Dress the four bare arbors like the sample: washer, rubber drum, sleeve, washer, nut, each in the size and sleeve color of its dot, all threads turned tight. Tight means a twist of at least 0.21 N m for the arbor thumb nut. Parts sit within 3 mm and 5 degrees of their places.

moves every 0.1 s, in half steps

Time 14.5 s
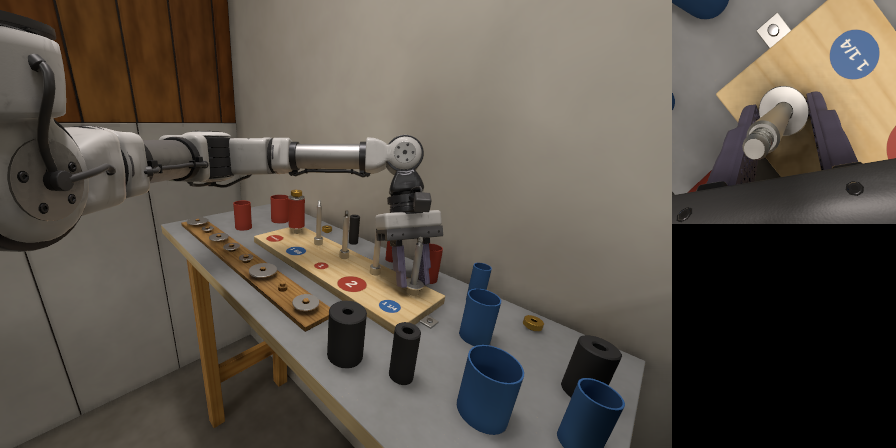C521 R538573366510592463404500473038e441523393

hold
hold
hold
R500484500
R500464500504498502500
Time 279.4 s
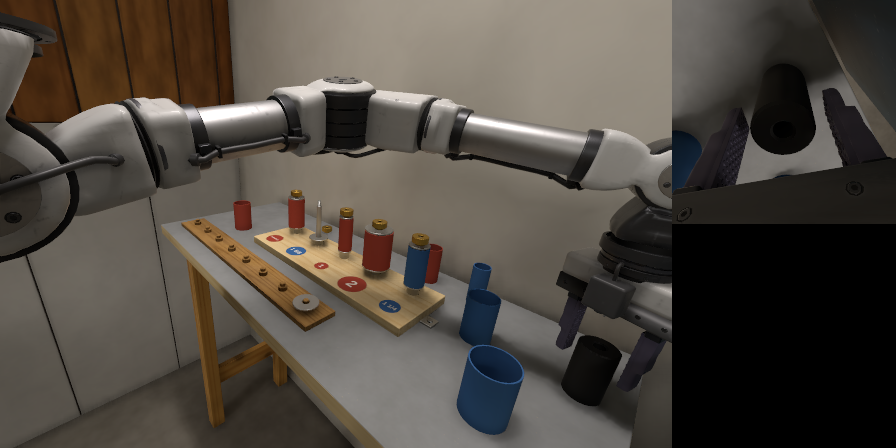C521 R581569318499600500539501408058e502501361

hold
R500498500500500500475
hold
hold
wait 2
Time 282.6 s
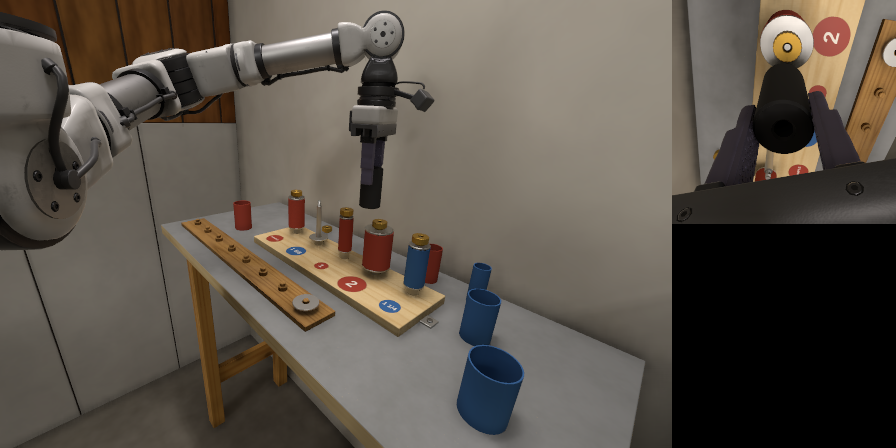C521 R516531390500600499453499412037e427491391

R430498580502524501500e435492491
R429500579500524500500
R429502579500524500500
R437506572500522500500e455506492
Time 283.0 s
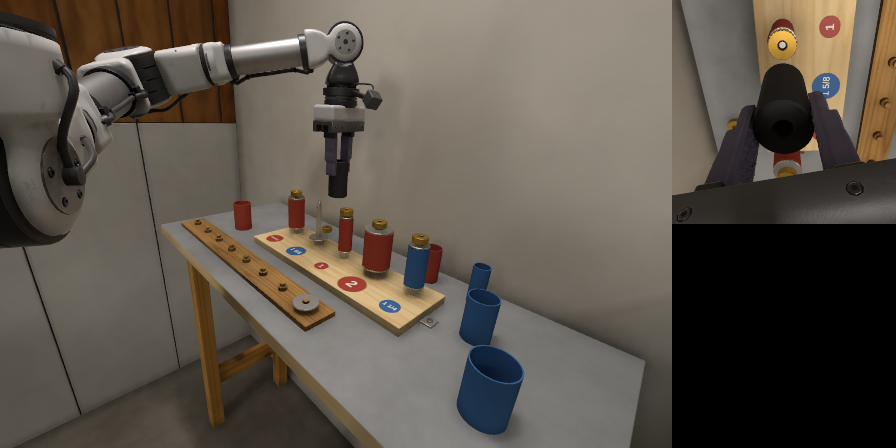C521 R501531407500600500438500422037e414492389

R446510561501518503500e464486487
R466514539502512501500e476488490
R484518519500508500500e487498496
R496514505e496504500
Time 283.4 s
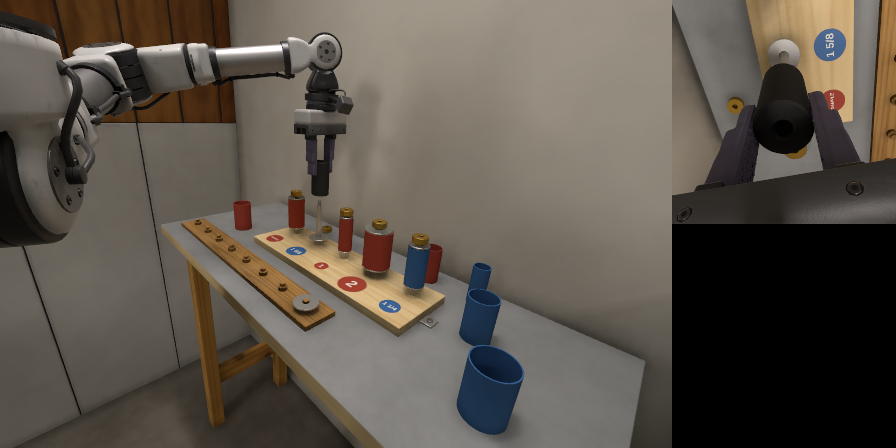C521 R493534416500600500430500428037e409490387

hold
hold
hold
hold
R501504498
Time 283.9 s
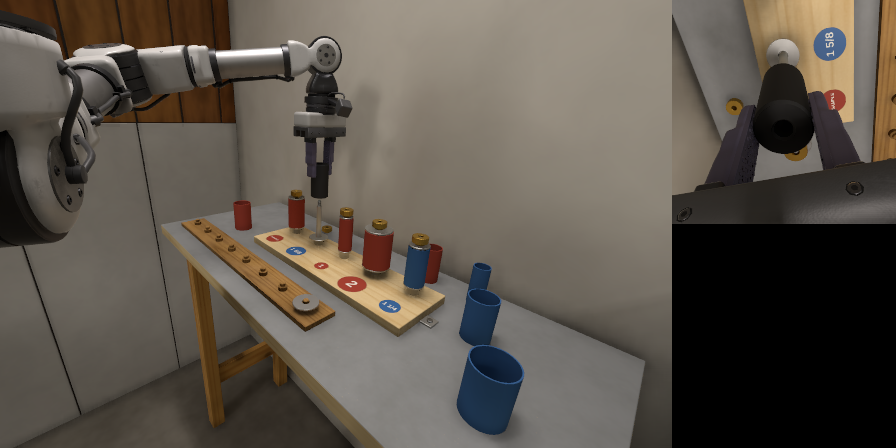C521 R493535416499600500430499429037e408491387

R501508498502500501500
R501510498
R502508501
R500508500
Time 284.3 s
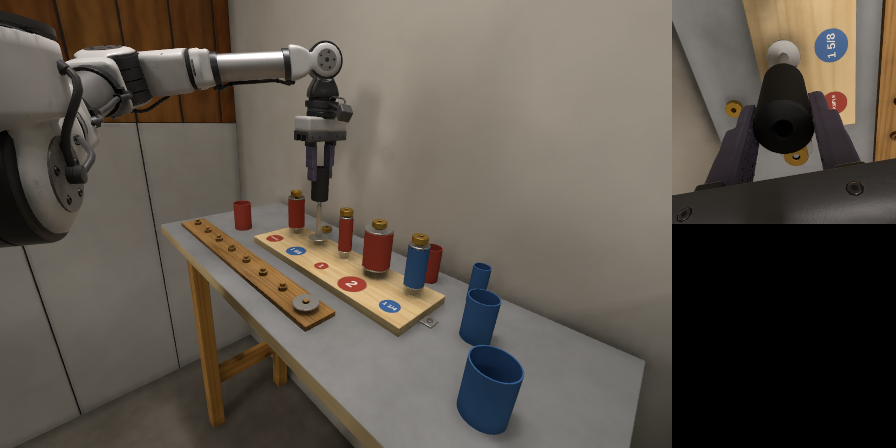C521 R493537416499600500430500429037e408491387

R500510500
R500512500
R500512500
R500510500
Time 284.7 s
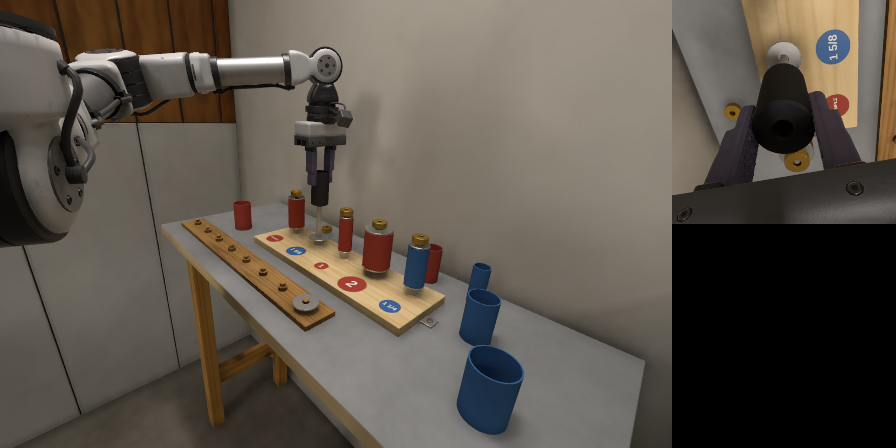C521 R493540416499600501430500429038e408493388

R500506500
R500506500
R500508500
R500508500
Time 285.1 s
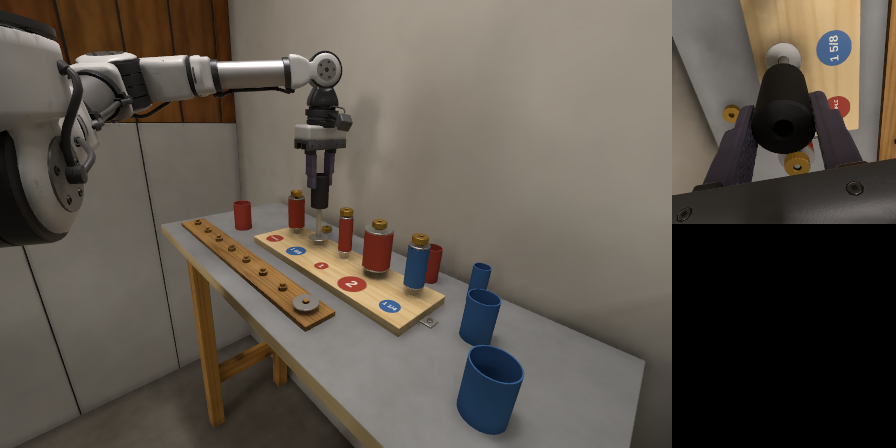C521 R493542416499600500430500429039e408493388

R500508500
hold
R500502500
hold
hold
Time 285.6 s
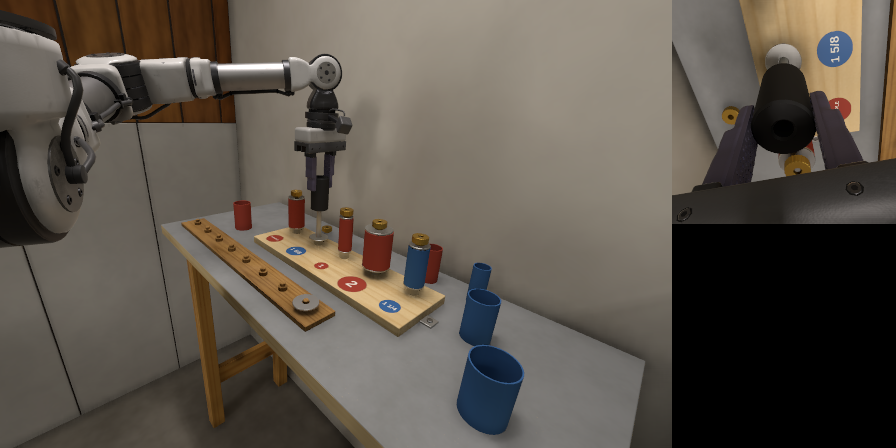C521 R493543416499600500430500429040e408494388

R500514500
R500530500
R500550500
R500560500
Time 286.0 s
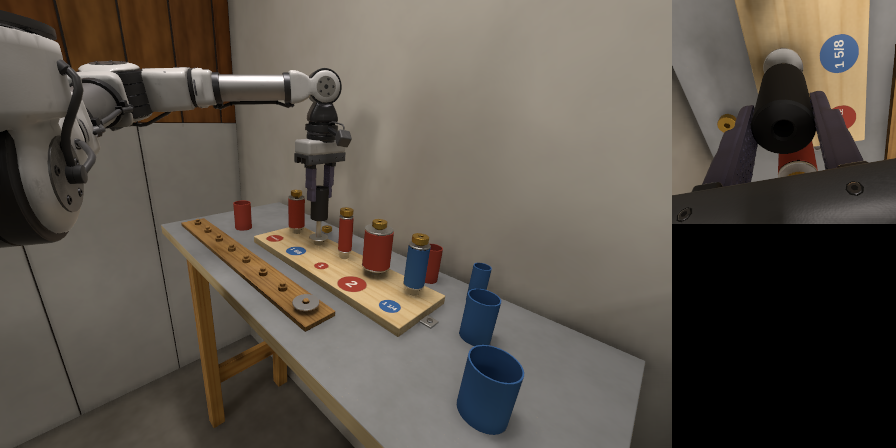C521 R493550416499600501430500429040e407497388

R500558500
R500548500
R500532500
R501520498
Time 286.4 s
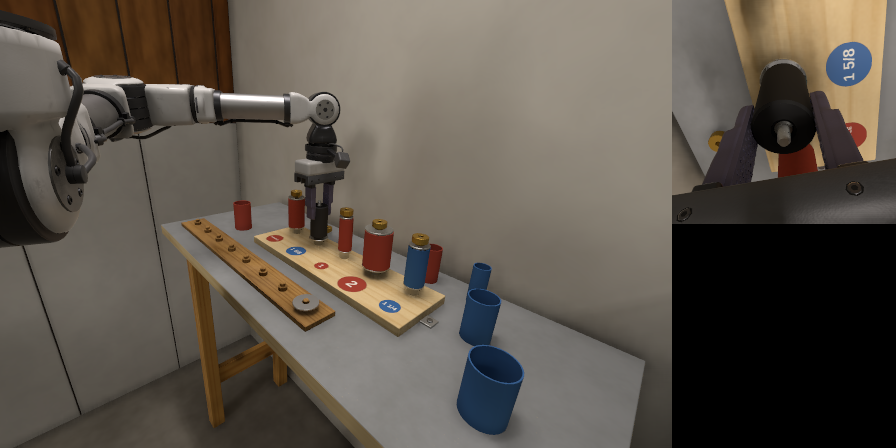C521 R493559416499600500430500429040e407502389

R500508500501500498500
hold
hold
R501500498500500500511
hold
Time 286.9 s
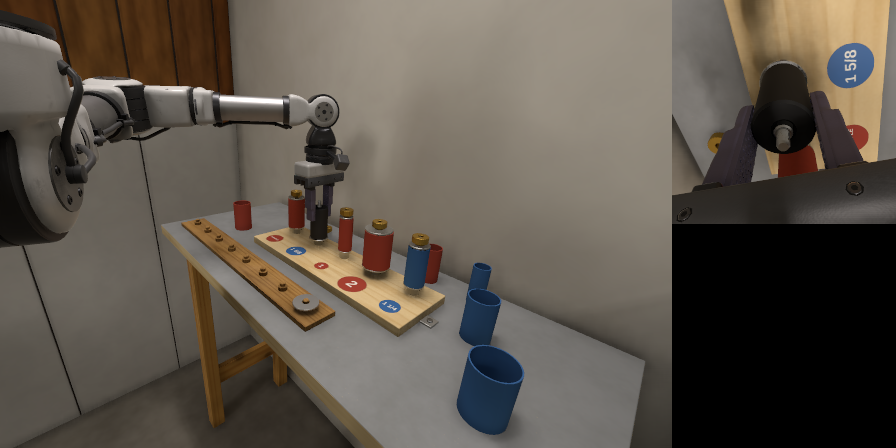C521 R493560416499600501430500429040e406502389

hold
hold
hold
hold
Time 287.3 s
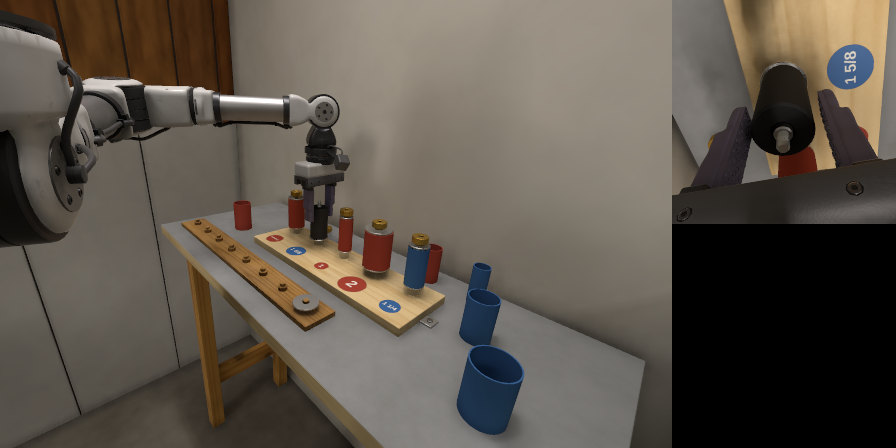C521 R493560416500600501430500429051e406502389

R500486500
R504466497
R519444480
R535434459500500500511
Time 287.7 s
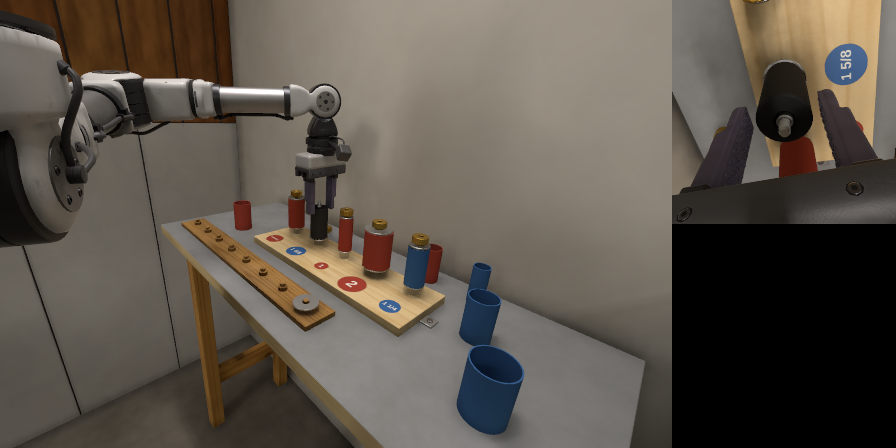C521 R494555416500600501430500429051e408499389

R554444439
R565462425
R571480417
R574490416
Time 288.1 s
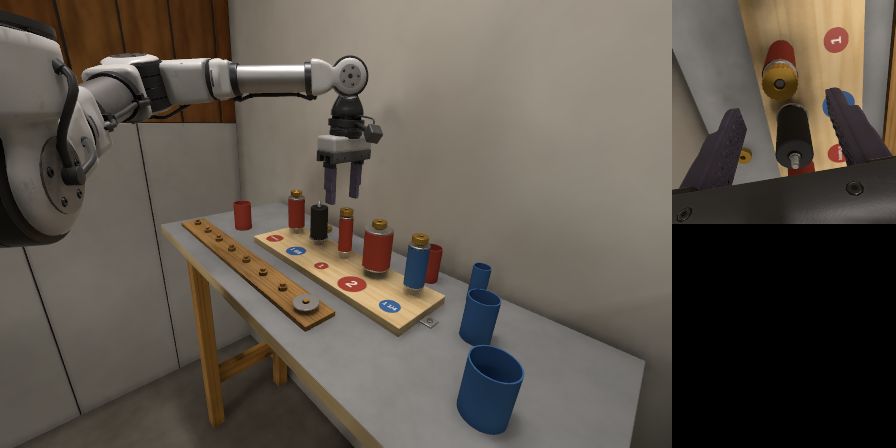C521 R508545400499600501430500429062e418493390

R574496416
R574500416
R574504416
R574506416498500499500
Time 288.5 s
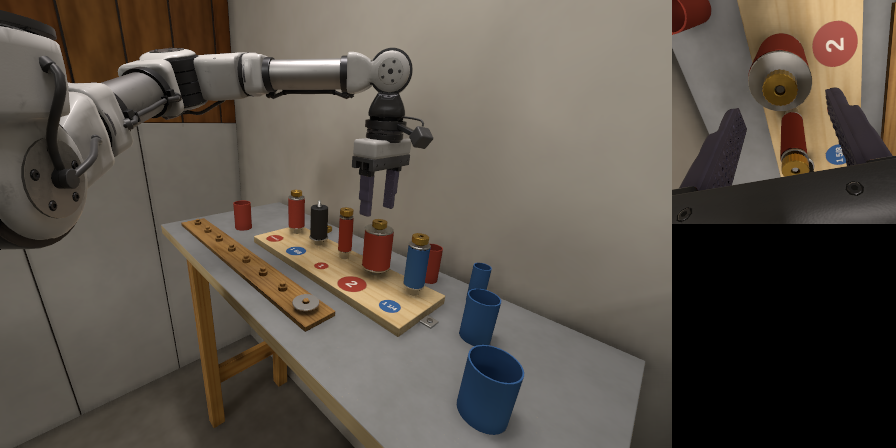C521 R524544382499600501430500429062e434491391

R574504416
R574504416
R574506416
R574508416
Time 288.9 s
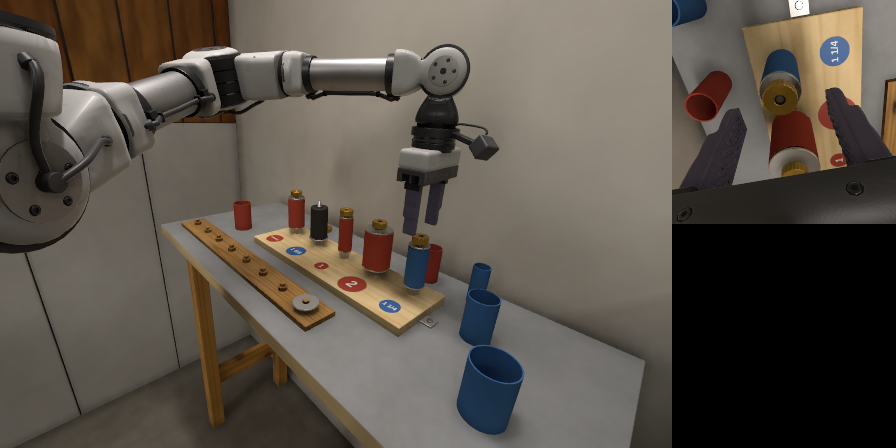C521 R539546364499600501430500429062e452490388

R573516418
R570524419
R558540430
R546550447
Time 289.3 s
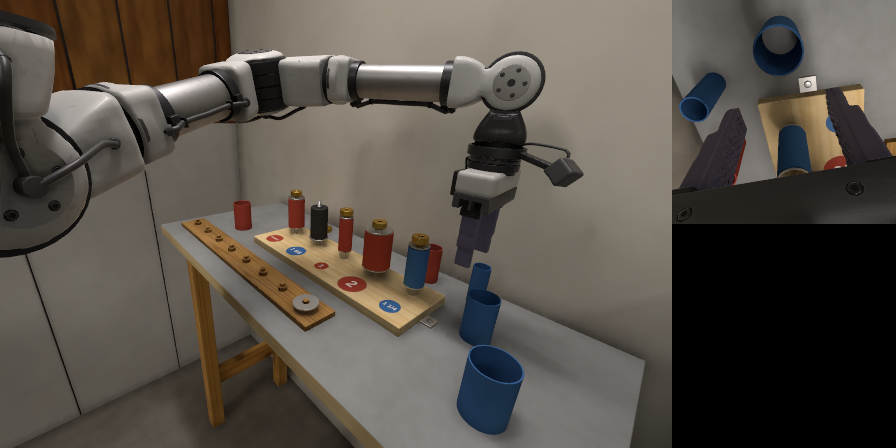C521 R554551347499600501430500429062e471491383

R527546471
R512534488
R504518497
hold
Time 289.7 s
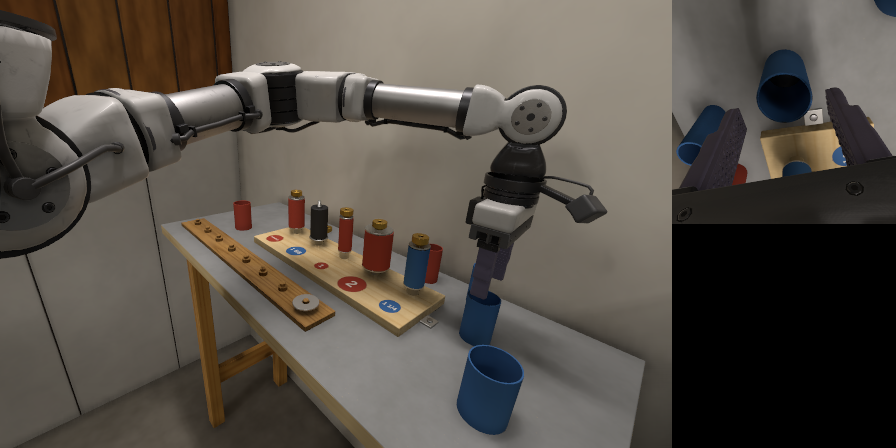C521 R558558343500600501430500429062e476495381

hold
hold
R497512501
R497526501
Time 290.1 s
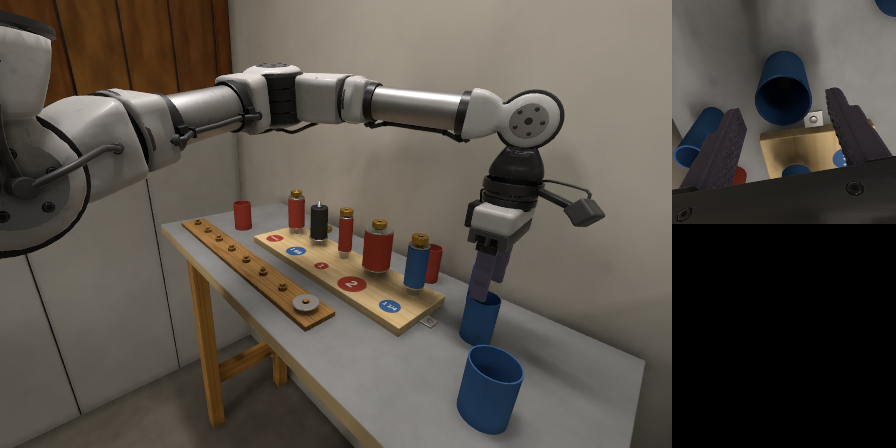C521 R557560343500600501430500429062e476496381

R499542502
R502546501498500499500
R500540500
R499526502
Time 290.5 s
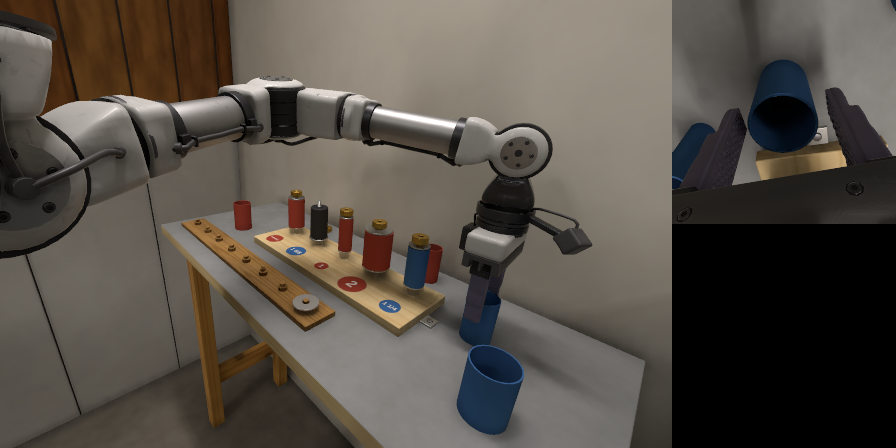C521 R557569343500600500430500429062e476500382

R500512500
hold
hold
R500500500500500500478
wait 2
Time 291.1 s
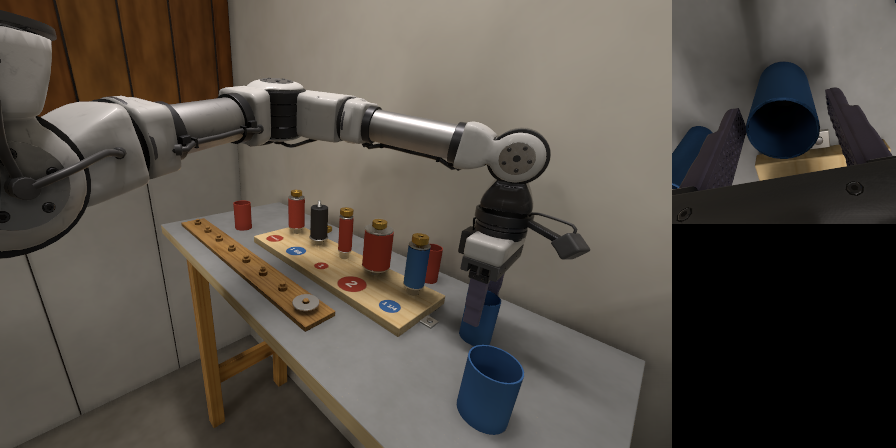C521 R558570343500600500430500429062e476501382

hold
hold
hold
hold
hold
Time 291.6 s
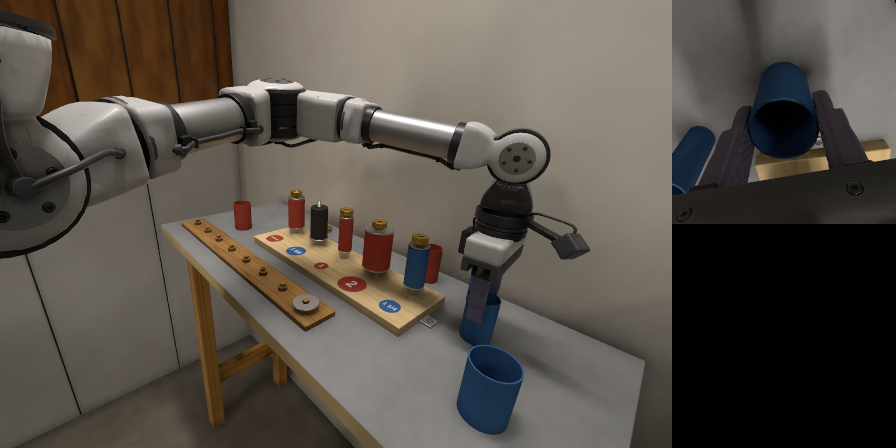C521 R558570343500600500430500429043e476501382

R500484500500500500495
R499464502
R496434505
R490410511
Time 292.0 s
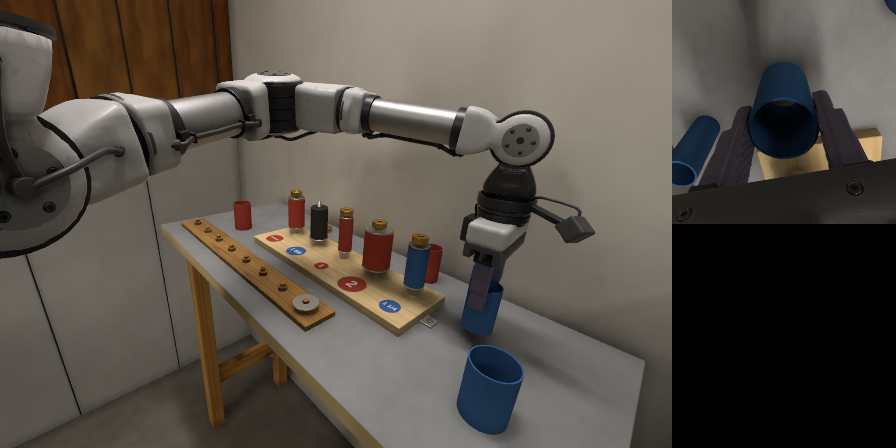C521 R557562343500600500430500429043e475497382

R481400520e474458503
R474400532e466462506
R460410545
R450422558
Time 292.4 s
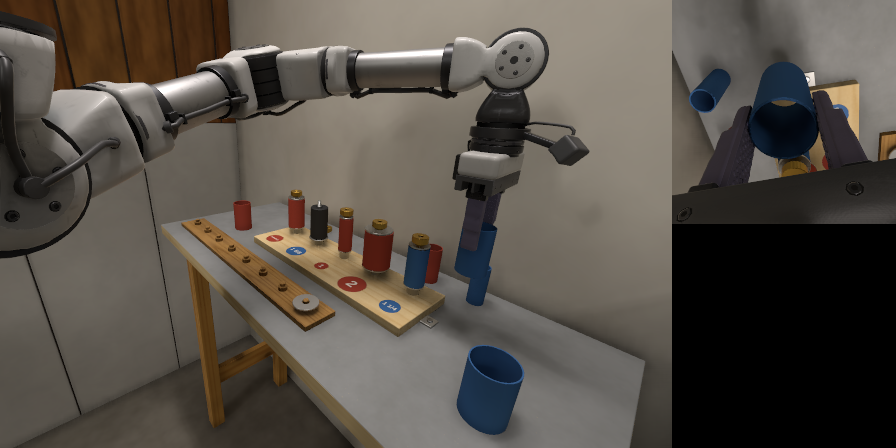C521 R552542350500600500430500429043e467488383

R440440569
R435456575
R431474578
R430484581
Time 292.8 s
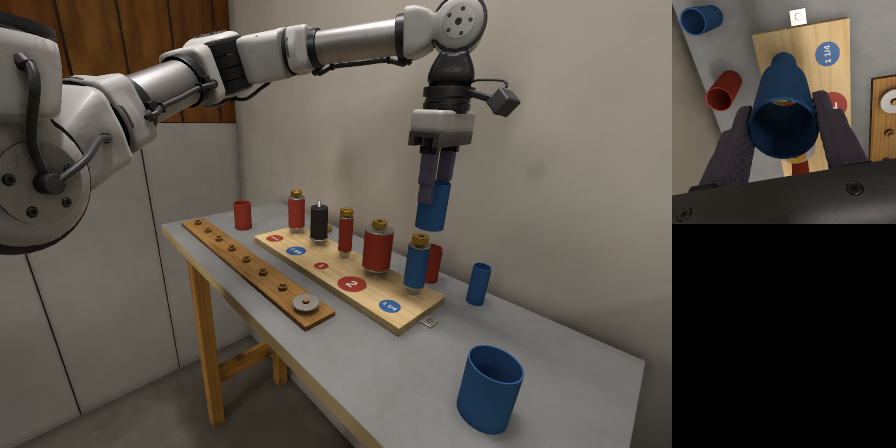C521 R538531365500600500430500429043e450485387

R427492582
R426498584
R426500584
R428498585
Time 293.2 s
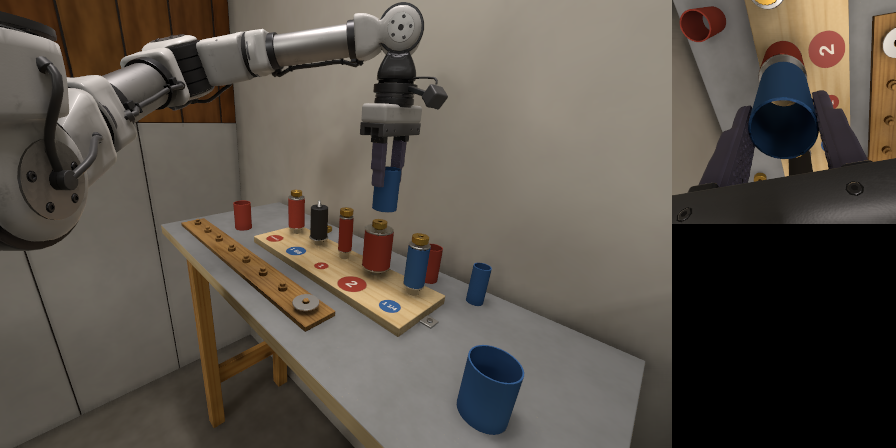C521 R522530383500600499430500429043e433487390

R429498583
R427498582
R427498582
R429500583
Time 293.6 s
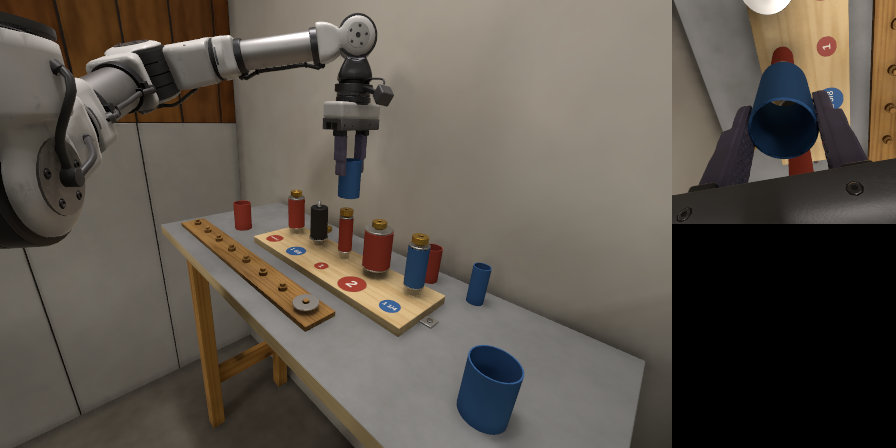C521 R507530401500600499430500429043e418489389

R430508580
R437516572
R457530548
R479540525
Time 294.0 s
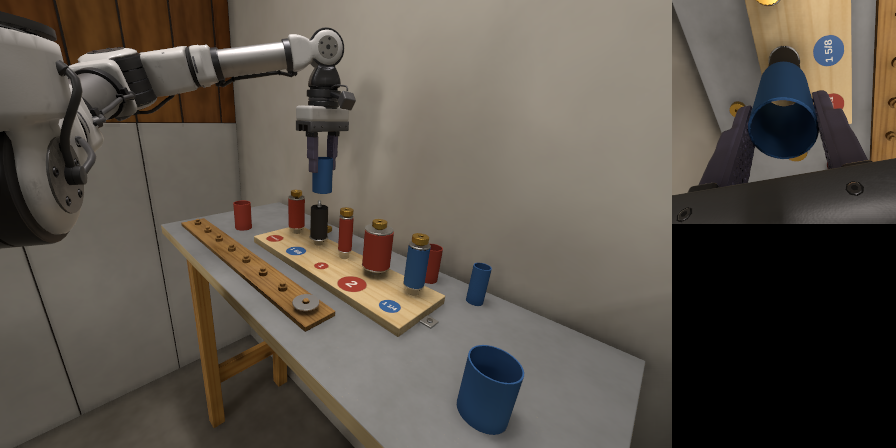C521 R494533415500600499430499429043e409493388

R494540508
R499530502
R500516500
hold
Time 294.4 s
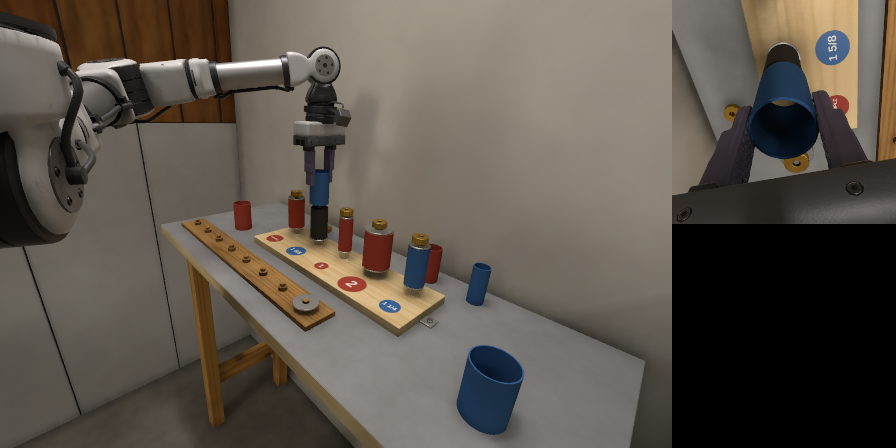C521 R493540416500600499430500429043e408496388

hold
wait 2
R503504499
R503506499
R502508501
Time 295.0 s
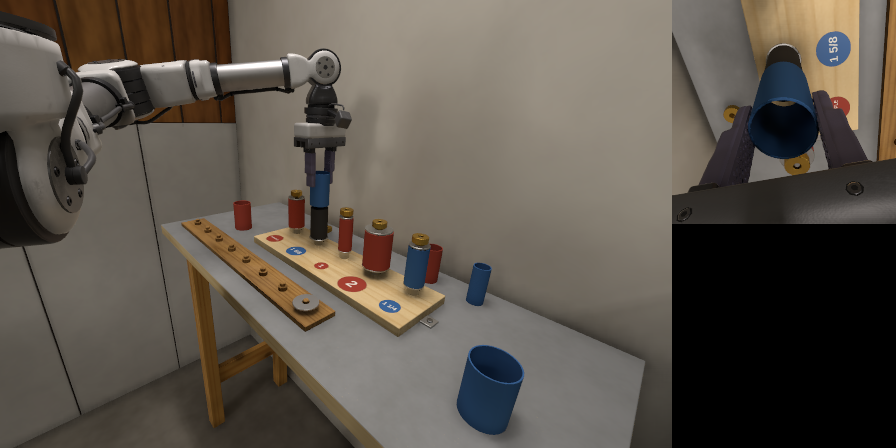C521 R493541416500600499430500429043e408496389

R500506500
R500506500
R500506500
R500506500
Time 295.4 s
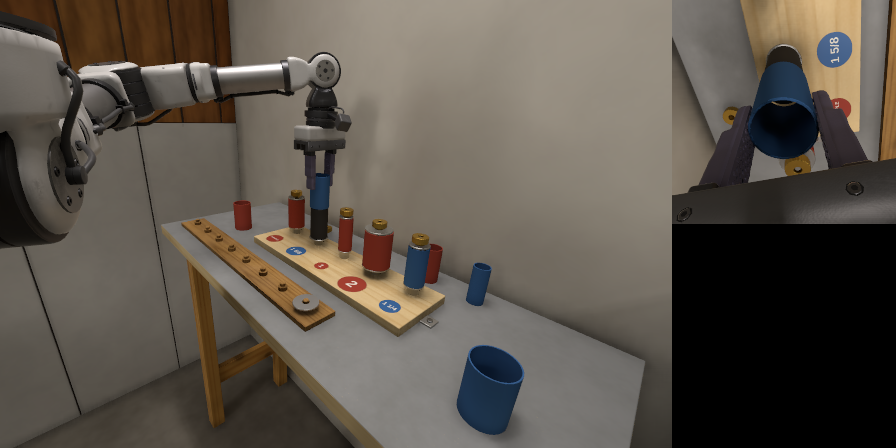C521 R493542416500600499430499429043e408497389

R500508500
R500510500
R500510500
hold
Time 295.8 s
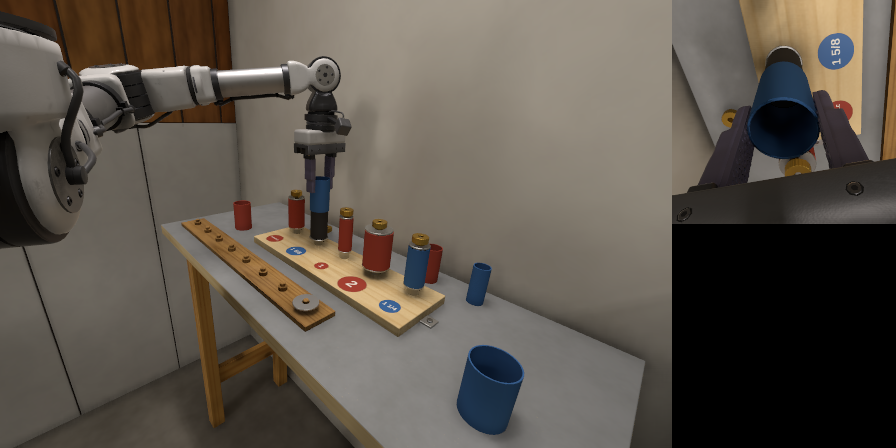C521 R493544416500600499430500429044e408498389

hold
R500514500500500500508
R500530500
R500550500
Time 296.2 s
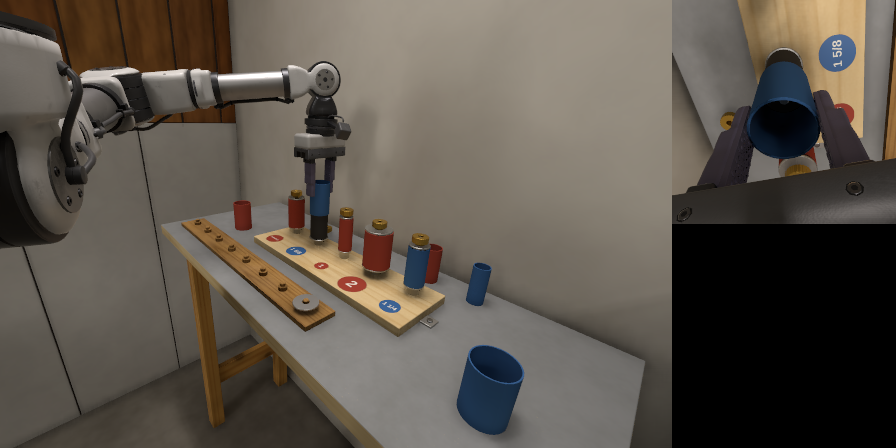C521 R493547416500600499430499429045e407499389

R500560500
R500556500500500500508
R500544500
R500530500
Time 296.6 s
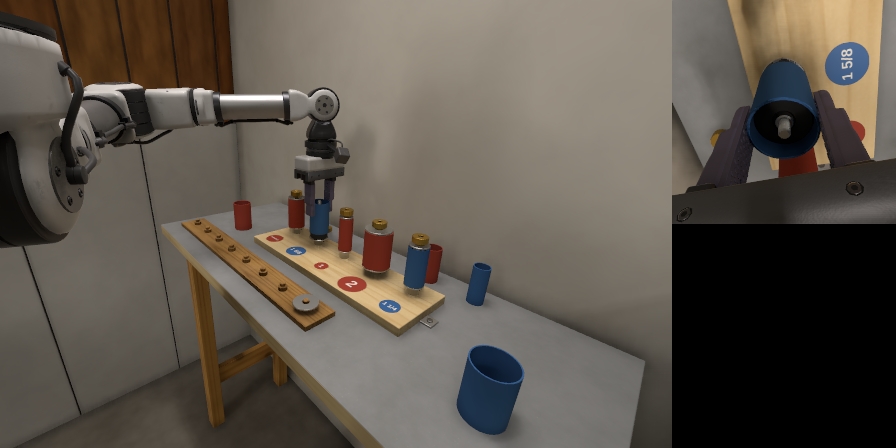C521 R493558416500600499430499429045e407505390

R500520500
R500510500
hold
hold
R500502500500500500510
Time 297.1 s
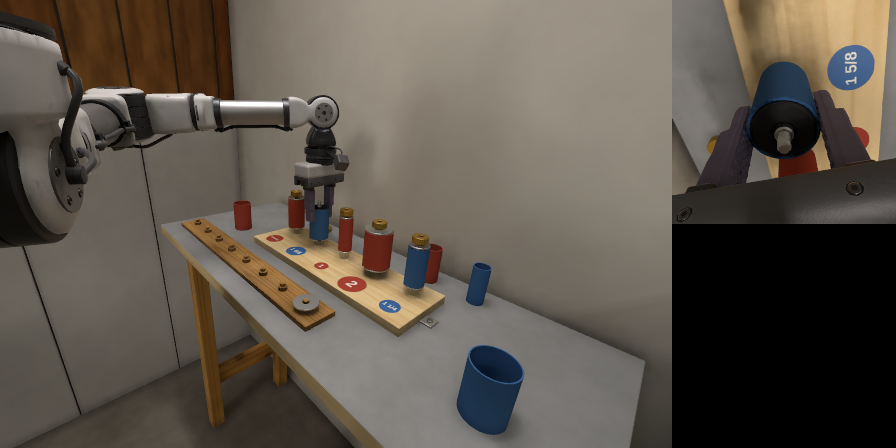C521 R493561416500600499430499429045e407506390

hold
hold
R499500502
hold
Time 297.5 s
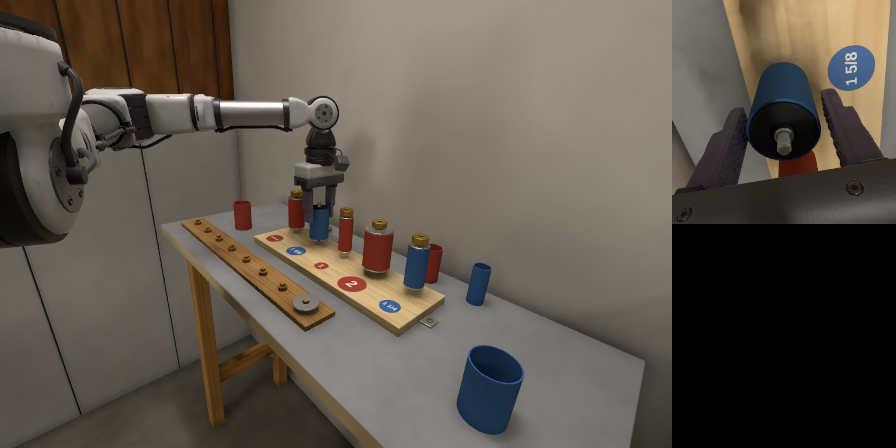C521 R493561416500600499430499429055e407506390

hold
hold
R500486500
R501468498500502500500
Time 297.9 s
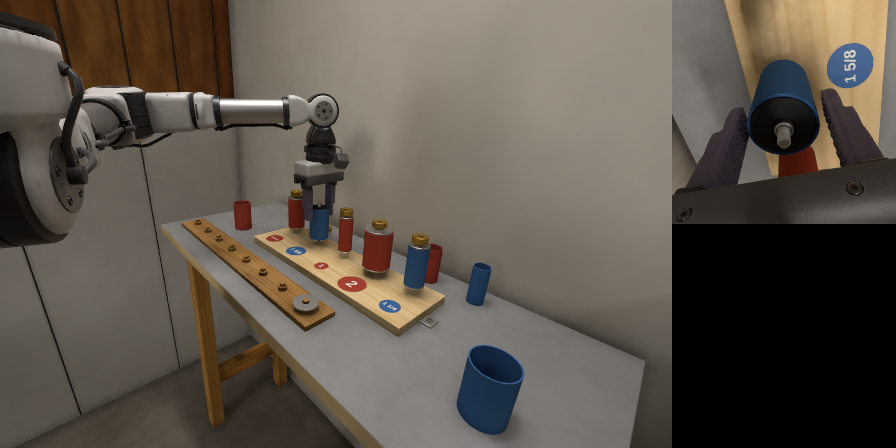C521 R493559416500600499430499429055e406506390

R501440494500506500500
R499422488500510500500
R498422477500512500500
R496442462500510500505
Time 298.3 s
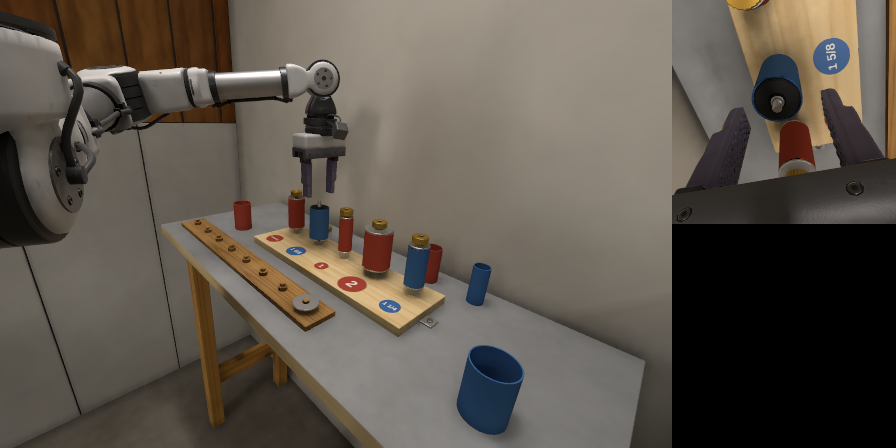C521 R493544413500600500425500434055e406498388

R497476441500510500500
R497506423499512502500
R496526411499512502500
R495532404500512500500
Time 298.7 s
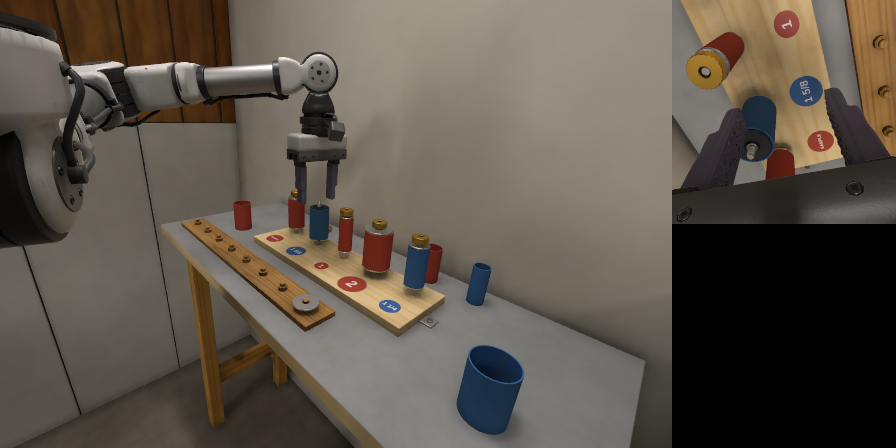C521 R492545396499600500420499440060e403497387

R497532401500514500500e487522500
R497532401500514500500e495520502
R497536401498514499500
R496540403497514501500
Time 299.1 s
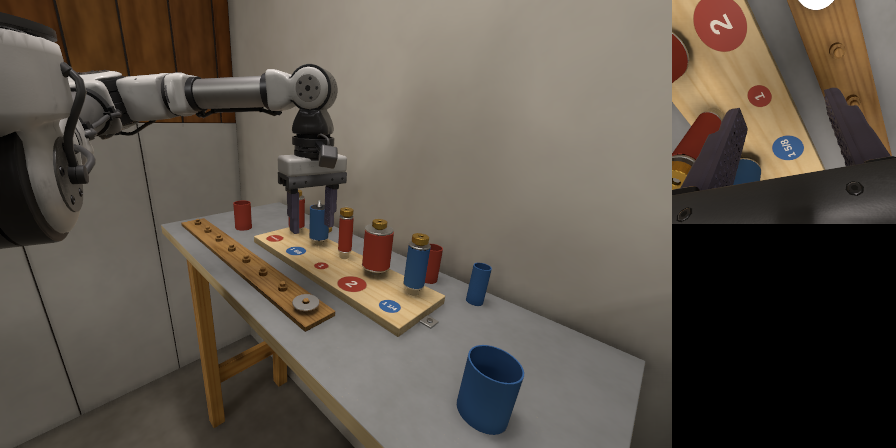C521 R491553375500600500414500449060e401501387

R496548407499514502500
R497554414500512500500
R498560430498512499500
R498560448498512499500
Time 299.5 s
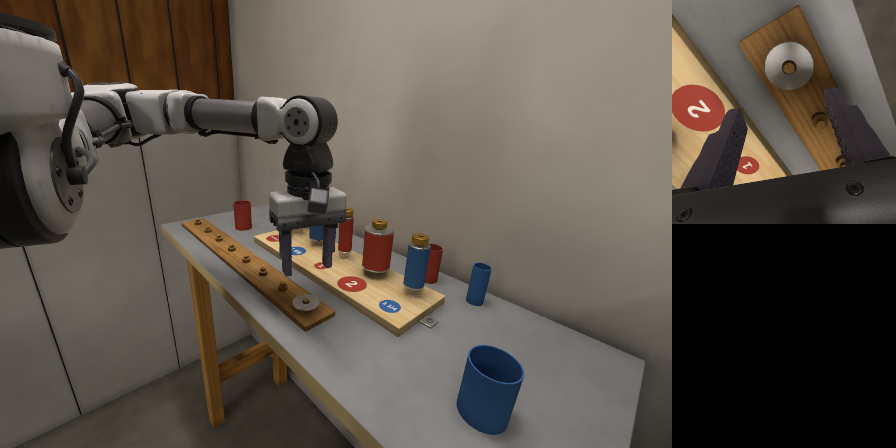C521 R491565358499600500410499457060e405505389

R499548470
R500532487500504500500
R499516497
hold
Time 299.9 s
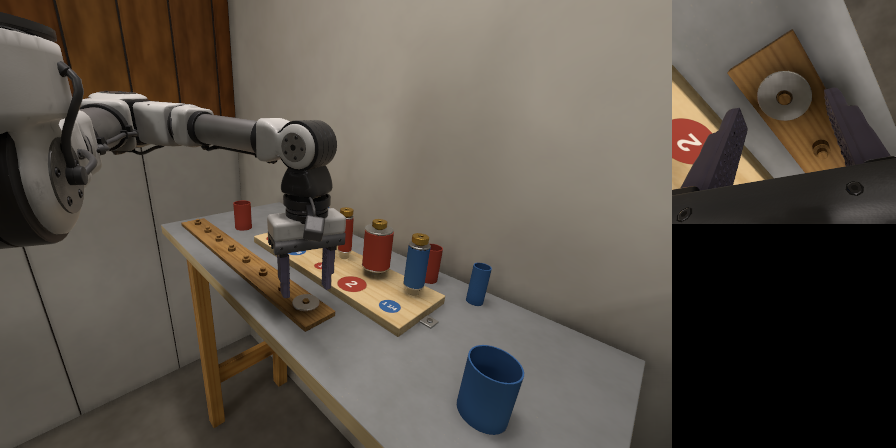C521 R491571355499600500408499460060e407508390

hold
hold
R499514502500502500500
R499526502
R500530500
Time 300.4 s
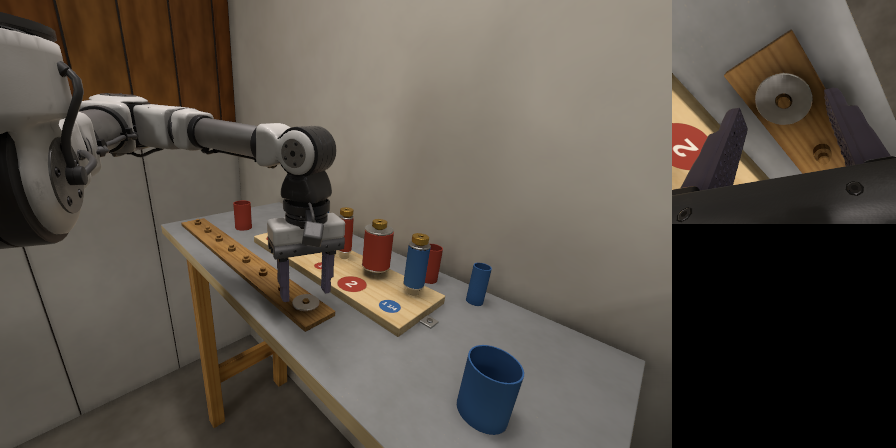C521 R490573356499600500408499461060e407509390

R500524500
R500514500
hold
hold
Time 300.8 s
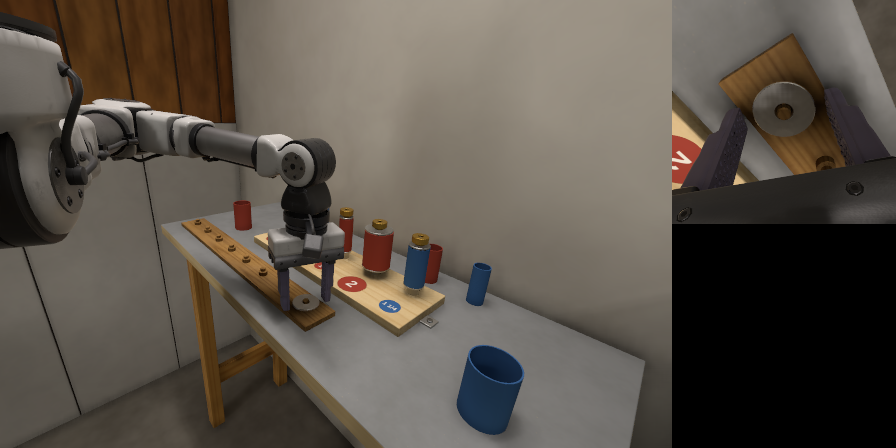C521 R490577355499600500408499461060e407511390

R500500500500500500479
hold
hold
hold
hold
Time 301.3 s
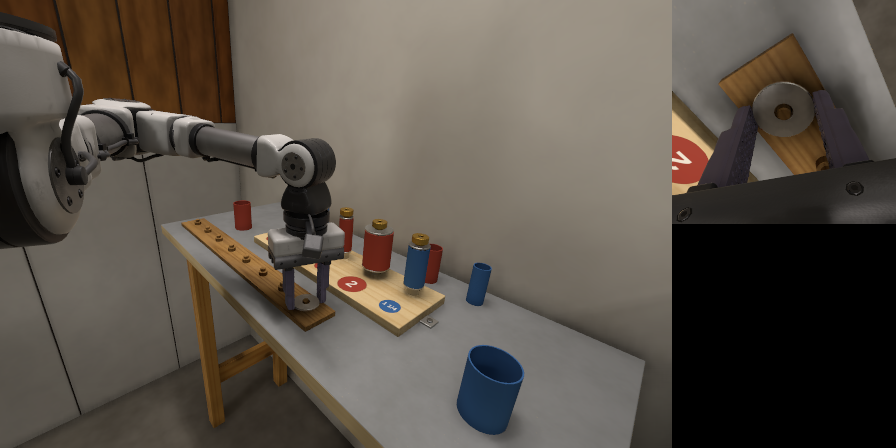C521 R490577355499600500408499461044e407511390

hold
hold
R500500500500500500494
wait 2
R500484500
R499466506
R500448531
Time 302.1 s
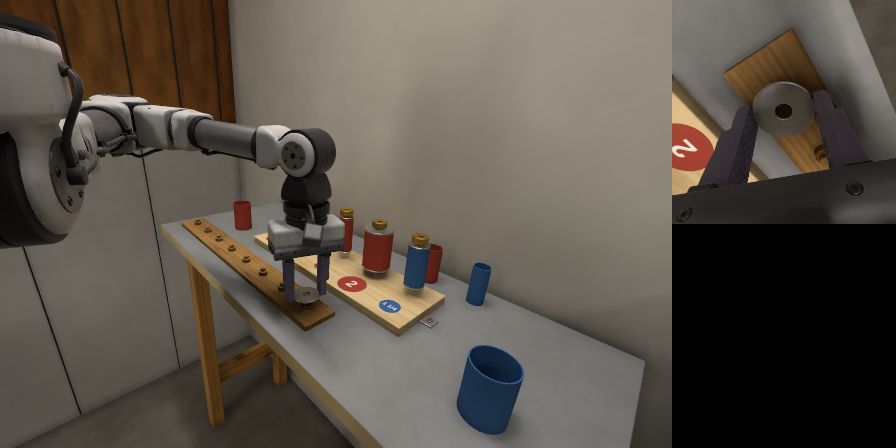C521 R490572357499600500408499461044e406509390

R503438559
R504440584
R504448597e479490492
R506452603e489490495
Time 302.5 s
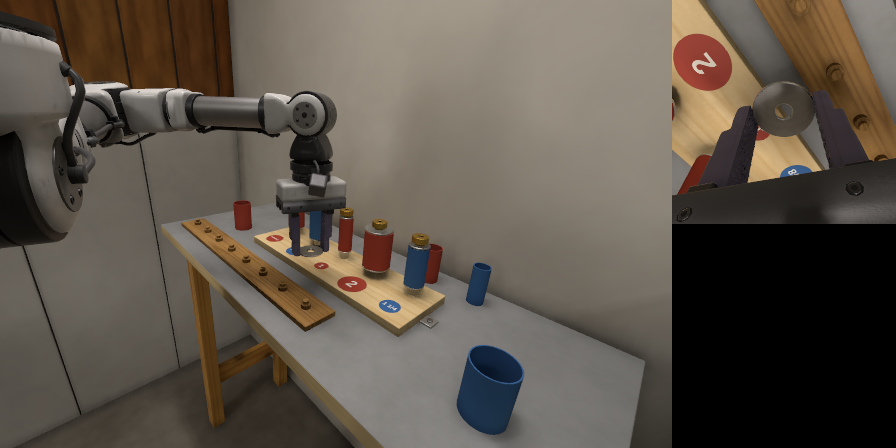C521 R491560375500600499408499461044e402505388

R506454603
R505454605
R506454603
R504456602
